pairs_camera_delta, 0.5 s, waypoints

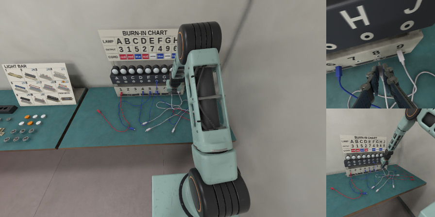R 66 -121 935, -2 18 98, 100 -4 3, 11. Camera 708, 0 -64 -77

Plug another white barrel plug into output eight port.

position x=+0 y=-8 z=+6 rotation rx=-0.1 ry=+0.1 rz=-0.1 grip=-5
